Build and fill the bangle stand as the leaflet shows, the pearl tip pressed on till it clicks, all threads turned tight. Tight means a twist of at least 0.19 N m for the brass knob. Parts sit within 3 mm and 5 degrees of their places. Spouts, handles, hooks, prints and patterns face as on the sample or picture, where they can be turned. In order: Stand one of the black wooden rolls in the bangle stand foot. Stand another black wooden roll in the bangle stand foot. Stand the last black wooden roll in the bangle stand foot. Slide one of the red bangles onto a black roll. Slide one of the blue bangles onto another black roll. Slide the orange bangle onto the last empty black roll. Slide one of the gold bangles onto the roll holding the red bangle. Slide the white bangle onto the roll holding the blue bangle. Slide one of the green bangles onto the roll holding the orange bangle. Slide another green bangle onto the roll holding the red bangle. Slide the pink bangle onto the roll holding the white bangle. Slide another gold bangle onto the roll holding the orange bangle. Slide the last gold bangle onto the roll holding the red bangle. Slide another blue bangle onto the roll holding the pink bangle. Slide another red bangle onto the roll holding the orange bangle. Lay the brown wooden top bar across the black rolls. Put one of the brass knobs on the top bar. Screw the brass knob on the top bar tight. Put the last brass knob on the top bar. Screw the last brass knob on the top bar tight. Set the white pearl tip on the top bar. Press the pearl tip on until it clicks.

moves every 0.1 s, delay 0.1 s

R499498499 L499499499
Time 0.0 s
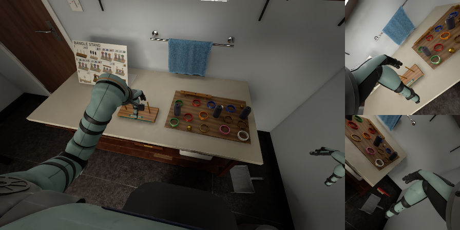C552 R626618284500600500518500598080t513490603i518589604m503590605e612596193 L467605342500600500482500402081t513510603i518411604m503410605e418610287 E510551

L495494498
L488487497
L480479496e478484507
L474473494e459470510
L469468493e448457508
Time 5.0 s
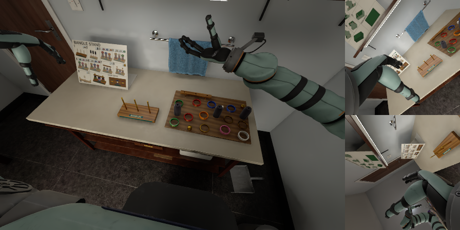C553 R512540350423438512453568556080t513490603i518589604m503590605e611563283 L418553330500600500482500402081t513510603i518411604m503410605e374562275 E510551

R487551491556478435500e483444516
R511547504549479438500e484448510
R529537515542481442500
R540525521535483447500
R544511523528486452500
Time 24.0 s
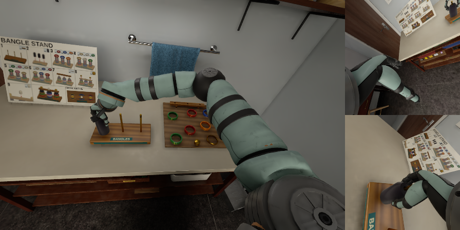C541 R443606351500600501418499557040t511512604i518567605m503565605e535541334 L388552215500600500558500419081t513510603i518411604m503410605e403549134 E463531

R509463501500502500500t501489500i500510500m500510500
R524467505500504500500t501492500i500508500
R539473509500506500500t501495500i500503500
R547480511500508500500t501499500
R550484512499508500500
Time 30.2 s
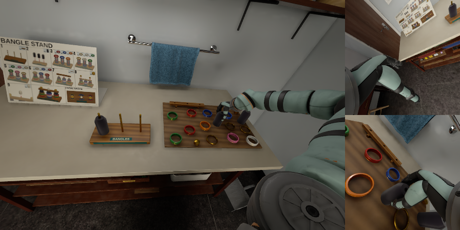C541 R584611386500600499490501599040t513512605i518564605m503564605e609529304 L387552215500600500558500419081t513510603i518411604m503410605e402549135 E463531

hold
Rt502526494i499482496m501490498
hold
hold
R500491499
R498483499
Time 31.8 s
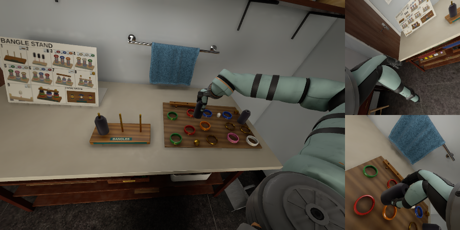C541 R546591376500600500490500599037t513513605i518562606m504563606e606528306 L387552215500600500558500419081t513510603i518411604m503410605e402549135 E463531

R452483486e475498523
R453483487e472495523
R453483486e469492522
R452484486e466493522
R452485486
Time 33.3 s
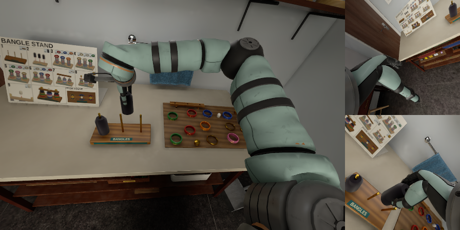C541 R468577355501600499490501599037t513513605i518562606m503562605e547522331 L388553215500600500558500419081t513510603i518411604m503410605e403550135 E463531

R488504495
R496502498
hold
hold
hold
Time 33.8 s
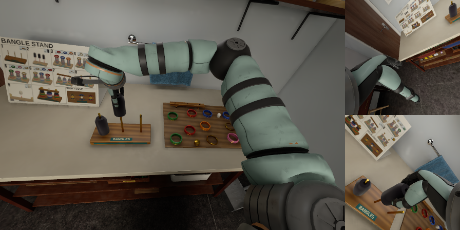C541 R462579353500600499490501599037t512513605i518562606m503562605e540523331 L388553215500600500558500419081t513510603i518411604m503410605e403550135 E463531

hold
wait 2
R501498500500501500500
R501499500
R501501500
R502504501
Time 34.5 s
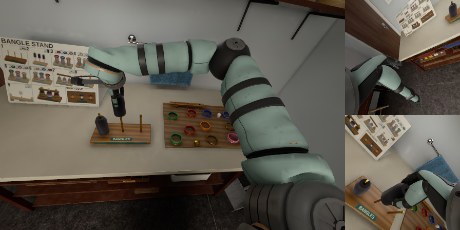C541 R462579353500600499491501600037t512513605i518562606m503562605e539523331 L388553215500600500558500419081t513510603i518411604m503410605e403550135 E463531

R502505501
R501505500
R501505500
R502504500
R502502499t500526494i500483496
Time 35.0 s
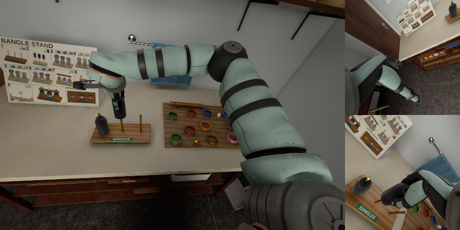C541 R462582354500600499491501600037t512513605i518562606m503562605e539524331 L388553215500600500558500419081t513510603i518411604m503410605e403550135 E463531

hold
hold
R501498500
R501500500
R501508500t503525494m500490497
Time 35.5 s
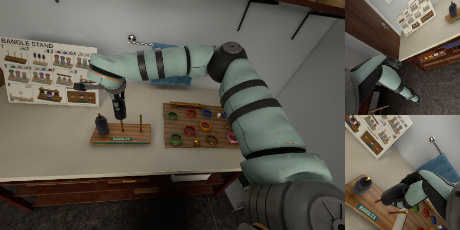C541 R462583354500600499491501600037t510513604i519562606m503563605e539525332 L388553215500600500558500419081t513510603i518411604m503410605e403550135 E463531

R502518499
R503528499
R502534500
R502535500t504526494
R502532500
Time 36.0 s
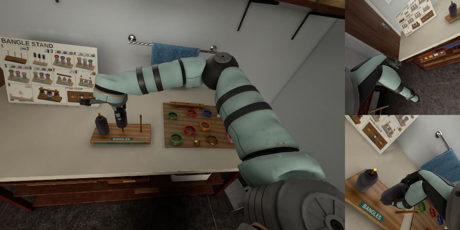C541 R462597354500600499491501600037t511513605i519562606m503563605e538531333 L388553215500600500558500419081t513510603i518411604m503410605e403550135 E463531

R502525499
R502516500
R502506500
hold
hold
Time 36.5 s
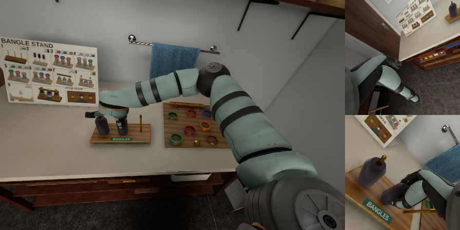C541 R463607354500600500491500600037t512513605i519562606m502562605e536538334 L388553215500600500558500419081t513510603i518411604m503410605e403550135 E463531

R501499500t502520496i498487497m501493498
Rt500507499i499496499m500498499
Rt500499500i500501500m500501500
R501497500500501500500t500499500i501501500m500501500
R501488500t500499500i501502500m500502500
R503477500t500498500i500502500m500503500
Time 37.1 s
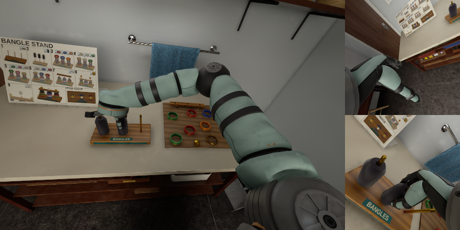C541 R463607354500600499492501600041t513510605i519564606m502564605e536538334 L388553215500600500558500419081t513510603i518411604m503410605e403550135 E463531

R509470501500501500500t500495500i500507500m500506500
R517468503500503500500t500491500i499511500m500510500
R531474508500505500500t500494500m501509500
R545483511500507500500
R552489513500508500500i499502500
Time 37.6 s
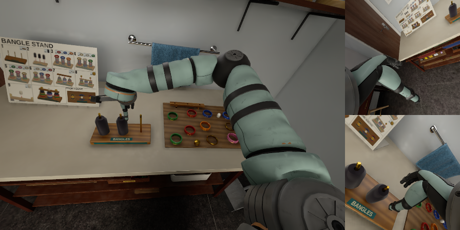C541 R473593356500600500497500600059t512503605i519575606m503574605e544529333 L388553215500600500558500419081t513510603i518411604m503410605e403550135 E463531

R553491514500509500500
R553494513500510500500t500501500
R553496513500510499500
R553497513500510499500
R553498513500510499500
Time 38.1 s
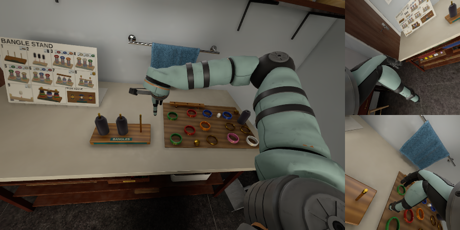C541 R501590364500600500515500599060t512503605i518576606m503575605e568526330 L388553215500600500558500419081t513510603i518411604m503410605e402550135 E463531

R553500513500510500500
R552501513500510500500
R552501513500511499500
R553501513500511499500
R553501513500511500500
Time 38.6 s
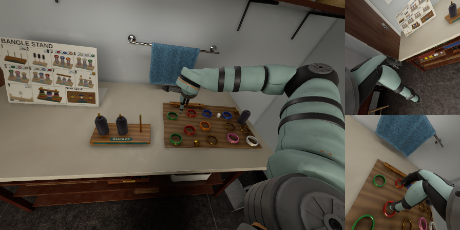C541 R530590371500600500534500594059t512503605i518576606m503575605e588527322 L388553215500600500558500419081t513510603i518411604m503410605e402550135 E463531

R552501513500511500500
R552502513500511499500
R552502513500510499500
R552502513501510499500
R552502513501511500500
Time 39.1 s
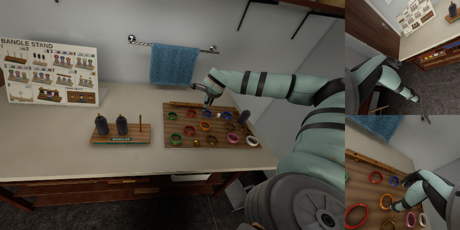C541 R559592379500600500552500585059t512503605i518576606m503575605e601528312 L387553216500600500558500419081t513510603i518411604m503410605e402550135 E463531

R552502512500511500500
R552502512500510499500
R551502513501510499500
R551502513501510500500
R552502513500509500500
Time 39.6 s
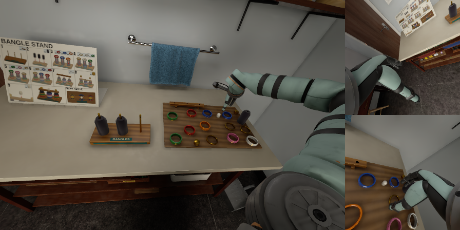C541 R588594386500600500568500573059t512503605i518576606m503575605e607528306 L387553216500600500558500419081t513510603i518411604m503410605e402550135 E463531

R552502512500509499500
R550503512501509499500
R547504512501508500500
R540504510501506500500
R532505507501504499500
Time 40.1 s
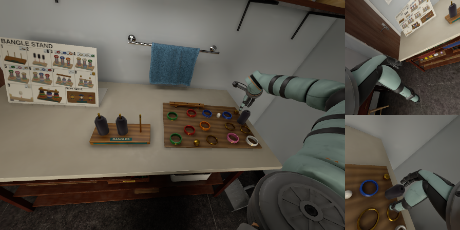C541 R615597393499600500579501561059t512503605i518576606m503575605e606529307 L387553216500600500558500419081t513510603i518411604m503410605e402550135 E463531

R522506505501503499500
R514505503
R506502501
hold
R500499499
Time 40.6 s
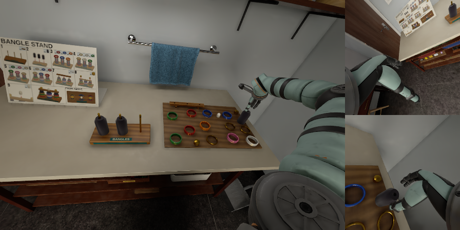C541 R624600395500600500581500558059t512503605i518576606m503575605e604531310 L387552216500600500558500419081t513510603i518411604m503410605e402550135 E463531

hold
R500498499
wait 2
R500505499
R501513499
R501518499499500500500
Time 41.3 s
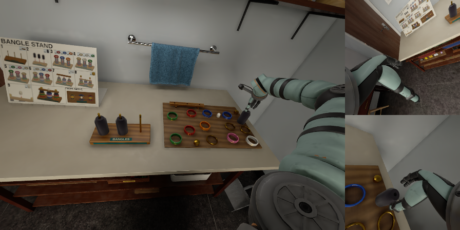C541 R624601395500600501581499558059t512503605i518576606m503575605e604532311 L387553216500600500558500419081t513510603i518411604m503410605e402550135 E463531

R501520499
R501517499
R500512499
R500505498
hold
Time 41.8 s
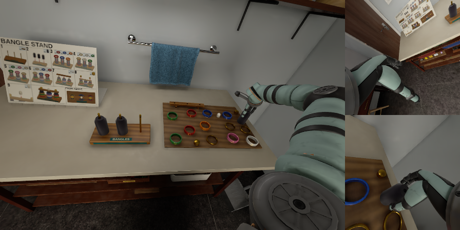C541 R625611395500600500581500558059t512503605i518576606m503575605e602535314 L387552216500600500558500419081t513510603i518411604m503410605e402550135 E463531

hold
hold
Rt500504500i500496500m500494500
Rt500510500i500491500m500489500
Rt500511500i500490500m500488500
Rt500510500i500490500m500489500
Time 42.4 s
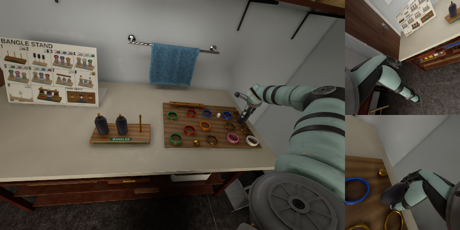C541 R625612395500600500581500558052t513507605i518572606m503570605e602535314 L387553216500600500558500419081t513510603i518411604m503410605e402550135 E463531

Rt500509500i500495500m500495500
Rt500499500i500499500m500499500
Rt501508499i500494499m500497499
Rt501518496i499488497m500494498
Rt502525493i499484496m500492497
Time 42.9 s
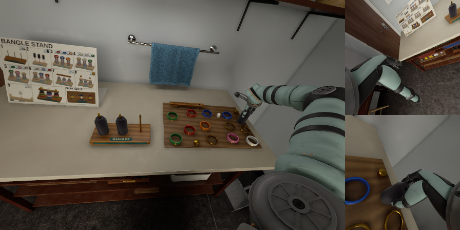C541 R625612395500600500581500558039t513512605i518565606m503563606e602535314 L387553216500600500558500419081t513510603i518411604m503410605e402550135 E463531

Rt502524494
Rt502525493i500482496m501490497
hold
Rm501490498
hold
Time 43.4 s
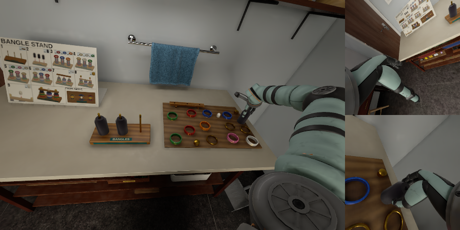C541 R625612395500600500581500558036t513514604i518564605m503562605e602535314 L387552216500600500558500419081t513510603i518411604m503410605e402550135 E463531

hold
R500489499
R498481499
R487479496
R474480491
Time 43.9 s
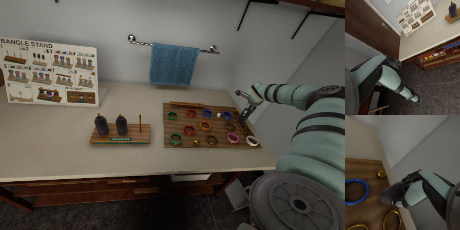C541 R624608395500600500581500558036t513514604i519564605m504562605e602534313 L387552216500600500558500419081t513510603i518411604m503410605e402550135 E463531

R462481488
R454484486
R450486485
R448487484
R447488484
